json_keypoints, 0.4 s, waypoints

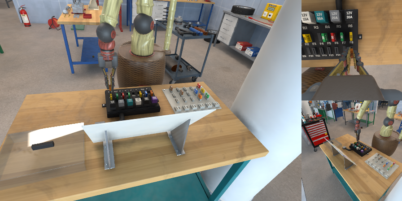R 393 -208 94, 1 0 -100, 13 -99 0, 8. Camera 1174 -133 606, -77 16 -61, 13 99 9
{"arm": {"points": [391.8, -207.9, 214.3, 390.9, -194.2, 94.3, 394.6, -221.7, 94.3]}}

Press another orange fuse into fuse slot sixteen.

{"arm": {"points": [392.6, -208.1, 209.9, 392.2, -198.1, 89.9, 394.9, -218.0, 89.9]}}
